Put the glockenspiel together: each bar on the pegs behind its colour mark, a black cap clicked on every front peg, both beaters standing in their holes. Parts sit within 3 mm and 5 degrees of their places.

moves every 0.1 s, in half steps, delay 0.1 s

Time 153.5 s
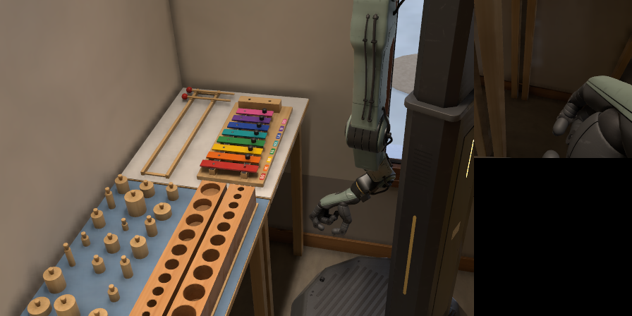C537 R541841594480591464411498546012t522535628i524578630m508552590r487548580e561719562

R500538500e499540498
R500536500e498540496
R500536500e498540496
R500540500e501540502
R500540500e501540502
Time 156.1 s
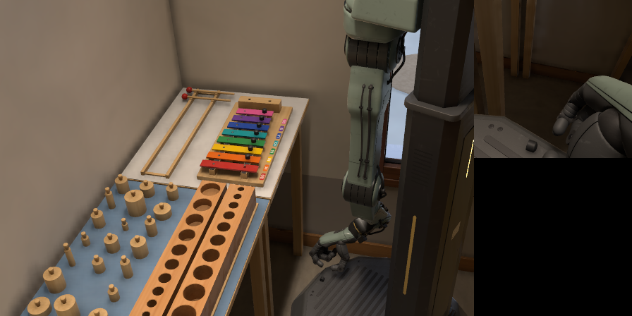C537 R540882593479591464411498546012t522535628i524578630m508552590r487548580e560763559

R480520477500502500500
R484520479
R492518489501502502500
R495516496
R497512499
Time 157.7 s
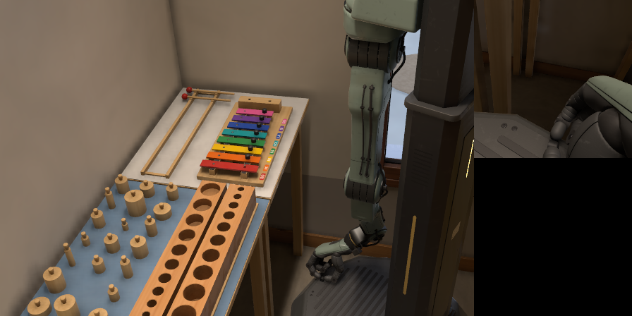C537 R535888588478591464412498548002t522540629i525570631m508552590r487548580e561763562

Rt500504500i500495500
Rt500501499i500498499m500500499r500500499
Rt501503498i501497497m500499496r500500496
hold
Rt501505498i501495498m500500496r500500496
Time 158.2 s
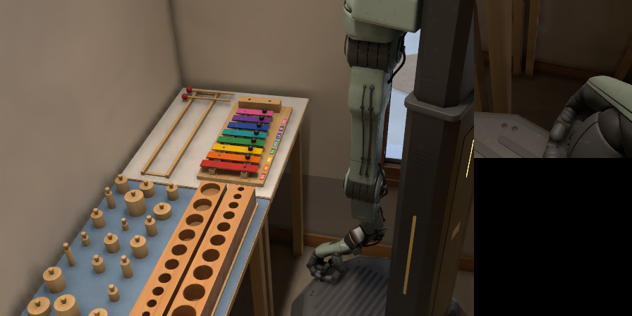C537 R535889588478591464412498548001t522540629i525568631m508552588r487548578e561763562

Rt500505498m500500496r500500497
Rm500500496r500500497
Rm500500496r500500497
Rm500500496r500501497
hold
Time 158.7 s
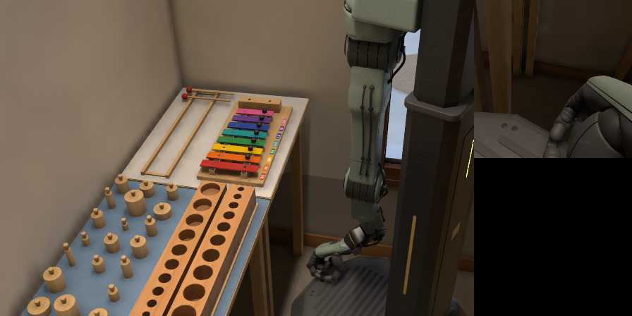C537 R535888588478591464412498548001t522540629i525568631m508552582r487548573e561763562

Rm500501498r500501498
hold
R500498500m500501499r500501498
R500494500
R500488500
R501484497
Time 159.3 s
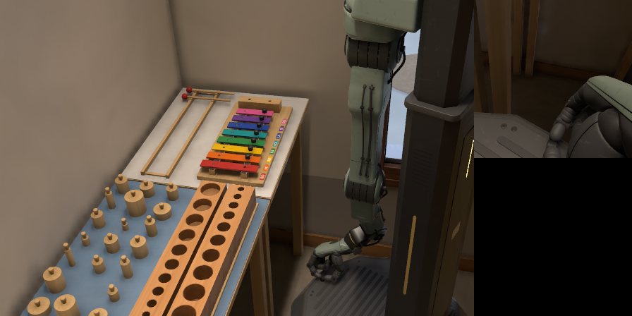C537 R536888588478591464412498548001t522540629i525568631m508553578r487550569e561763561

R504484500
R507484501
hold
hold
R500500500
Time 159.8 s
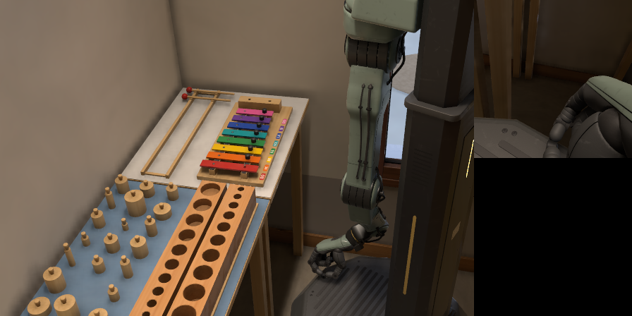C537 R537884588478591465412497548001t522540629i525568631m508553578r487550569e558763556

hold
hold
R500496500
R500486500e499488498
R500476500e501474502
R500470500e502466504
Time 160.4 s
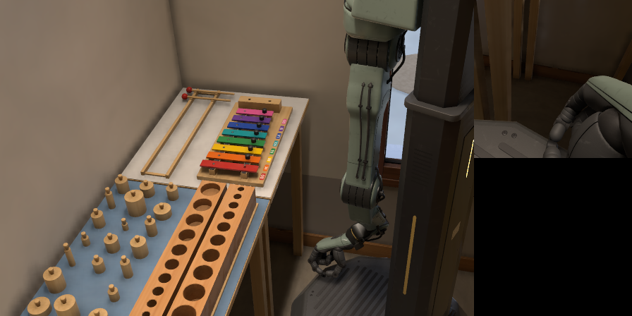C537 R537882588478591464412498548001t522540629i525568631m508553578r487550569e558762556

R500462500e500462500
R500454500e496458493
R500450500e495458487
R500454500e498460492
R500460500e500460500
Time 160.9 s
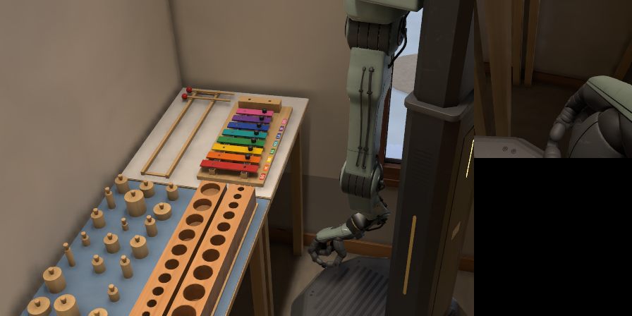C537 R537870588478591464412498548001t522540629i525568631m508553578r487550569e557751554

R500462500e502460504
R500460500e501460502
R500458500e500460500
R500462500e501460502
R500464500e502460504
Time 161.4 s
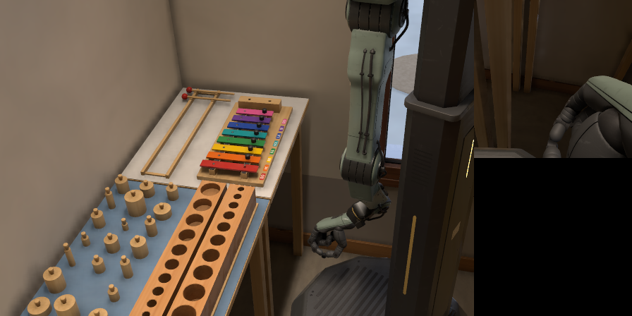C537 R537858588478591464412498548001t522540629i525568631m508553578r487550569e557740554

R500460500e500460500
R500460500e500460500
R500460500e500460500
R500460500e501460502
R500458500e500458500
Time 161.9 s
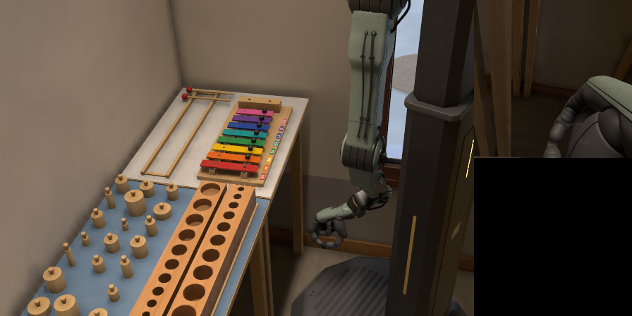C537 R537848588478591464412498548001t522540629i525568631m508553578r487550569e557729554

R500458500e500458500
R500458500e500458500
R500460500e501460502
R500462500e502460504
R500462500e501460502
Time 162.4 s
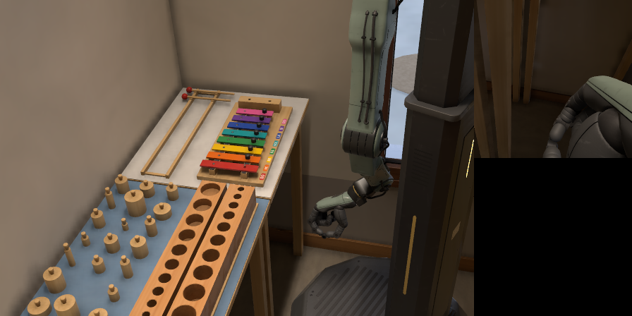C537 R537836588478591464412498548001t522540629i525568631m508553578r487550569e557717554

R500460500e500460500
R500460500e500460500
R500460500e500460500
R500462500e501460502
R500466500e504460507
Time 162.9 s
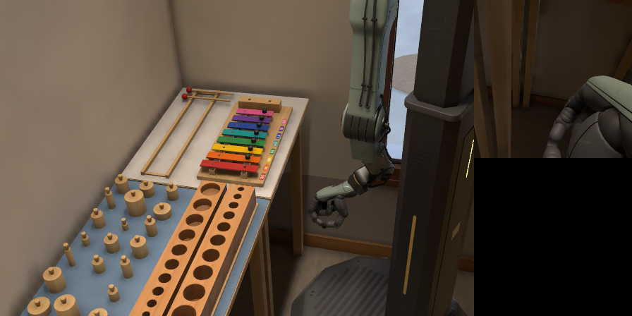C537 R537825588478591464412498548001t522540629i525568631m508553578r487550569e557706554

R500474500e509464516
R500484500e506478511
Re501492502
hold
hold
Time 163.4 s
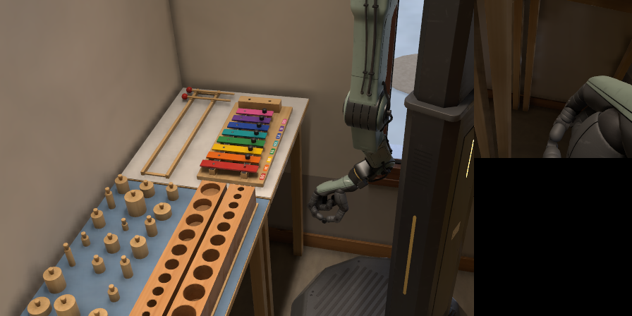C537 R537821588478591464412498548001t522540629i525568631m508553578r487550569e558699557

R504494511499500498500
R509486525498500496500
R519476547499500494500
R526468563500502491500
R531464574500502491500
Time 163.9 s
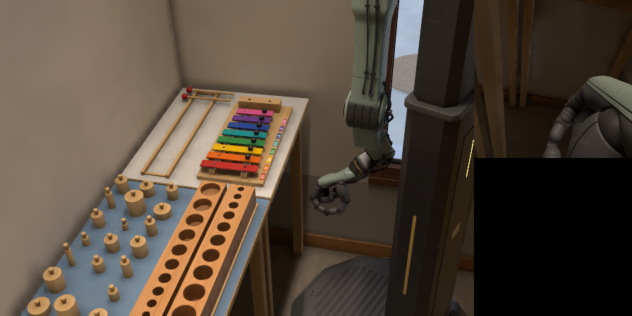C537 R540817596481591464412501548001t522540629i525568631m508553578r487550569e559699556

R534462579500502491500
R534458582499502489500
R530456579500502488500
R526450577502502487500
R523444572502504487500
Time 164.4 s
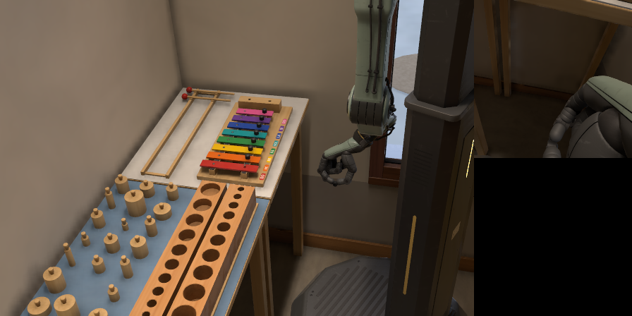C537 R549805618490593464414510550001t522540629i525568631m508553578r487550569e561699561

R515436565505508488500
R508428560507510487500
R501422552508510486500
R495416544508510486500
R489414538511512487500
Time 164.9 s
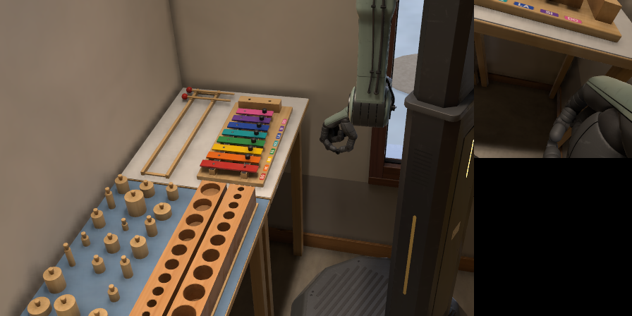C537 R552786635500595470420518557001t522540629i525568631m508553578r487550569e561699560

R486412533513512486500
R485412531513512486500
R482412530511514487500
R479412532513514486500
R477416533514514483500
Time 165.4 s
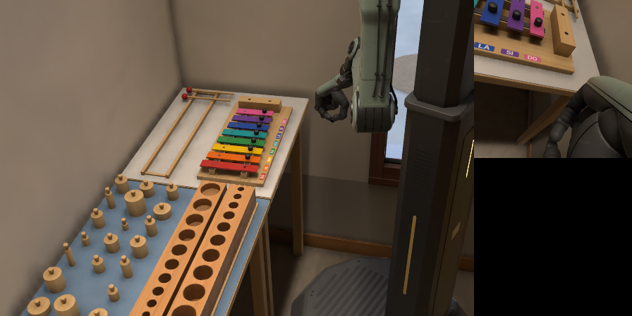C537 R548761645510598481431520569001t522540629i525568631m508553578r487550569e561699553

R467426532517514481500
R456436531520512478500
R451452527520510478500t501504499i501494497
R450466525518510479500
R449478523518510479500
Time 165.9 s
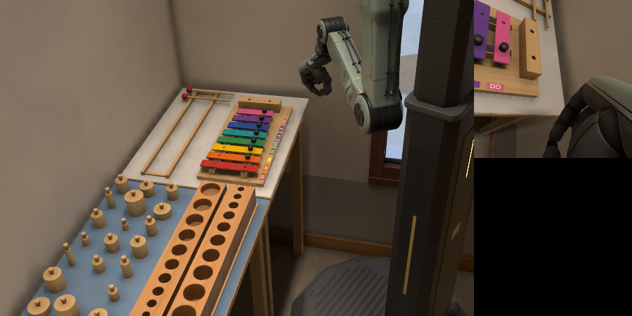C537 R538744653528596496444520580002t522540629i525567631m508553578r487550569e565699553

R445486521520508478500
R442494518520508478500
R438498520520508478500
R434504520521508477500
R429506521522508474500
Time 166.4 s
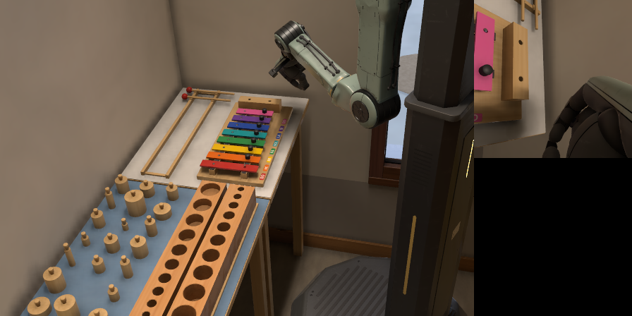C537 R523741660548587510455515588002t523539630i525567631m508553578r487550569e564699561

R428508519521508472500
R429508521522508474500
R429508521522510474500
R433508519521508475500
R439510518518506479500
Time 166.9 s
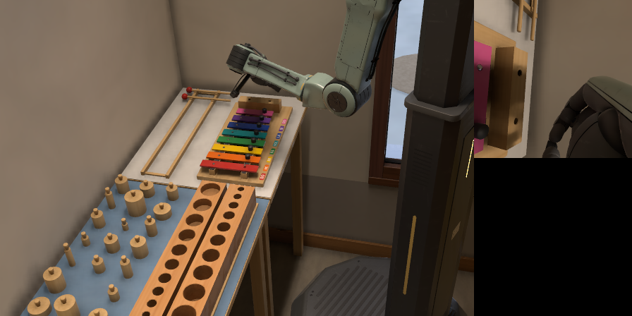C537 R504742666570568521466506594002t523539630i525567631m508553578r487550569e549698575

R450516516515506482500
R459526513513506486500
R468536508508504489500
R480536504503502494500
R490530503502500499500
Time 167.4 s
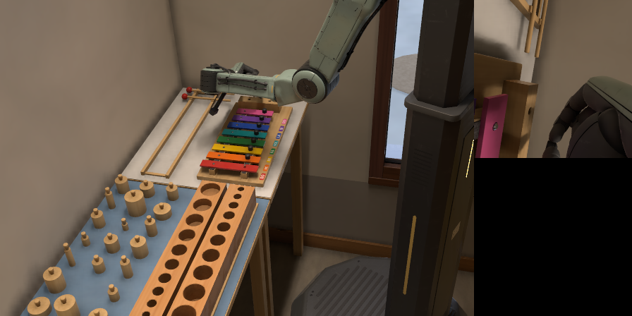C537 R492748669581554525472499596002t523539630i525567631m508553578r487550569e530692584

R498516501
hold
hold
R502502499
R502508499
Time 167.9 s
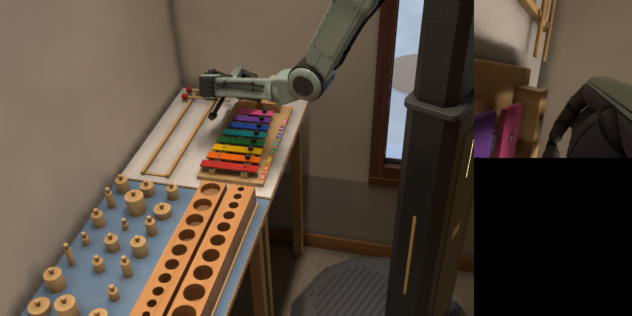C537 R492751670580554525472498596002t523539630i525567631m508553578r487550569e527691585

R502510499500498500500
R502510499
R502508499
R500506500
R498506501
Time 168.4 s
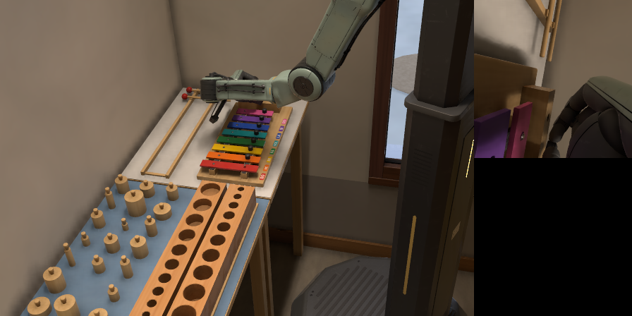C537 R492754669580554526471498596002t523539630i525567631m508553578r487550569e527691585

hold
hold
hold
Rt500503499i500498499
Rt500501500i500499500
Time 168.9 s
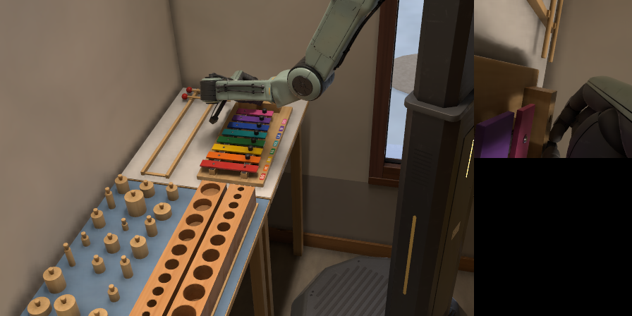C537 R492754669580554526471498596002t523539630i525567631m508553578r487550569e527691585

Rt500499500i500501500
hold
Rt500498500i500502500
Rt500497500i500504500m500500502r500499502
Rt500495499i499508499m500499506r500499506
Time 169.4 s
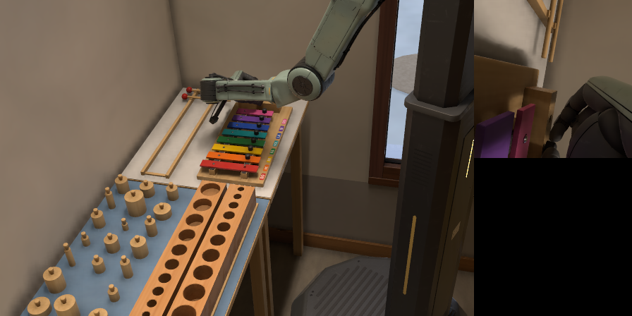C537 R492754669580554526471498596004t522538630i525569631m508553578r487550569e527691585

Rt500493501i499510499m500499508r500499507
Rt500494499i499509499m500500507r500499507
Rt500497500i499505500m500500505r500499505
Rt500500499
Rt500501500m500500502
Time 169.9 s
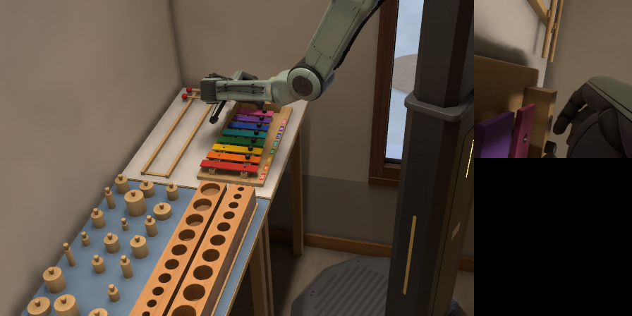C537 R492754669580554526471498596016t522531629i523580630m508552588r487548579e527691585

Rt500501500r500500501
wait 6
R500496500
R500488500
R502476499499502503500
R503468501500504509500
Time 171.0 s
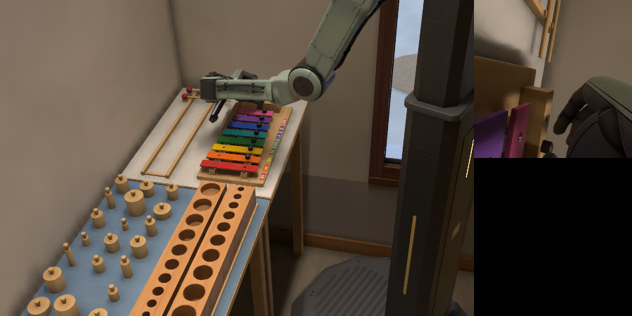C537 R492752669580554526471498596016t522532629i523580630m508552589r487548580e527691585

R503466501499506519500
R504470498495508528500
R505476497495510532500
R506480499497512536500
R506482499497512536500
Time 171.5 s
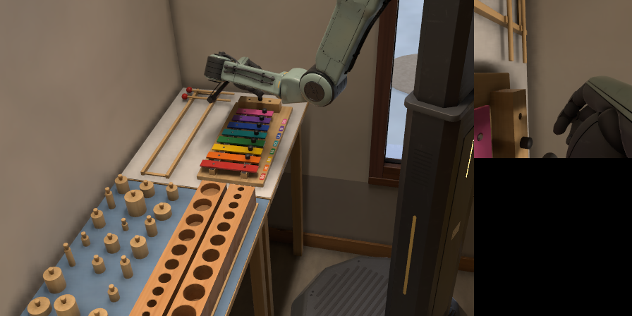C537 R493745669567572518479495598016t522532629i523580630m508552589r487548580e535694582

R505484497496510534500
R505484497496510534500
R508484498496512534500
R506484499497512536500
R508486498497510536500
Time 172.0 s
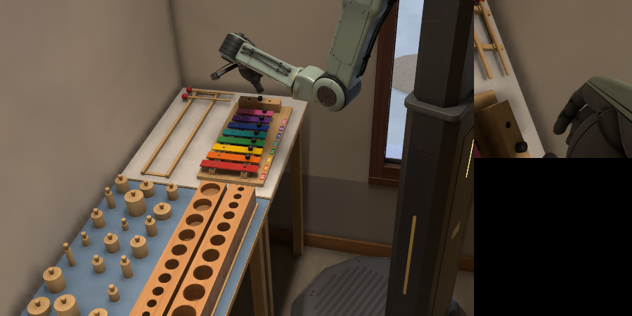C537 R493742668540591509491494599016t522532629i523580630m508552589r487548580e543697579

R508486498496510534500
R508486498496512534500
R508488498496510534500
R508490498496508530500
R505492497498506522500
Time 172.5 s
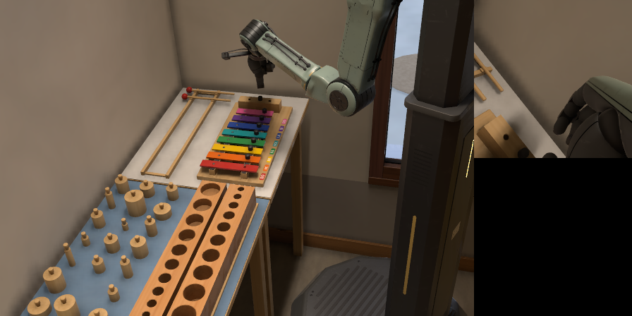C537 R494738667508600503502497600016t522532629i523580630m508552589r487548580e551698575

R502494499500504512500
R500498500498502505500
hold
hold
hold
Rt500500501i500501502
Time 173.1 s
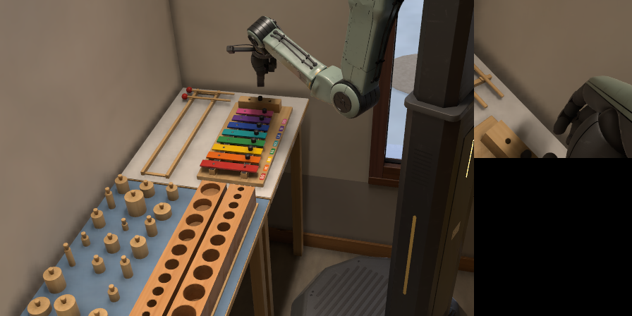C537 R494737667500600502505499600016t522532629i523580630m508552589r487548580e554699574

Rt501494509i498509511
Rt500480518i496525518
Rt499466518i497533516
Rt500465509i499533505
Rt498475501
Rt498488498
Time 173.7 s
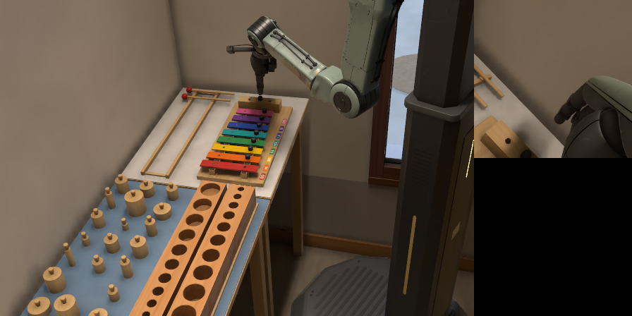C537 R494737667500600502505498600067t522499649i519617650m508552589r487548580e554699574

hold
hold
Rt499506501i500491502
Rt499510501i500488502
Rt500512501i500486501
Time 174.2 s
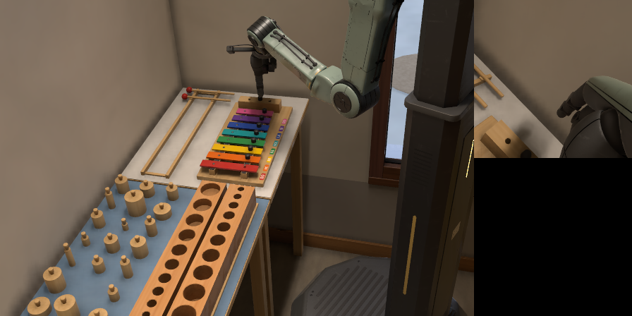C537 R494737667500600502505498600080t520489648i520623649m508552589r487548580e554699574

Rt500511500i500489500
Rt500510500i500490500
Rt500511500i500490500
Rt500511500i500489500
Rt500511500i500489500
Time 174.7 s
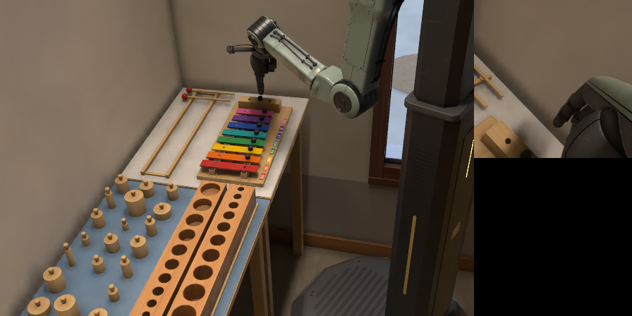C537 R494737667500600502505498600052t520507649i520603650m508552589r487548580e554699574

Rt500510500i500489500
Rt500510500i500489500
Rt500509500i501489500
Rt500510500i500495500
Rt500509500i500495500
